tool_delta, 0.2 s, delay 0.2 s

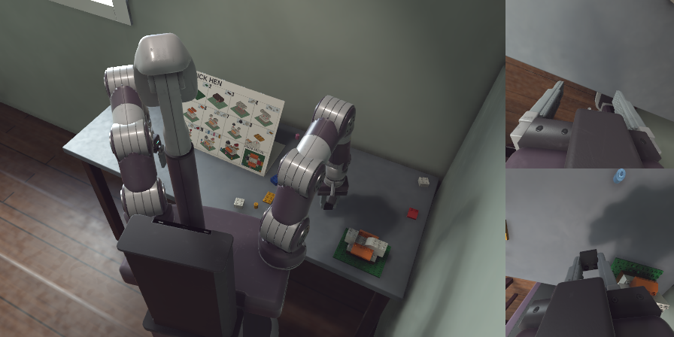R 259 1169 868, 0 100 0, 100 0 0, 30. L -372 1153 1048, 0 100 0, 97 0 -24, 94. Base. Camera 1252, 0 75 66, 100 0 0

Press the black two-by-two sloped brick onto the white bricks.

R486507484500500535490 L500500500500500500500 B500500500
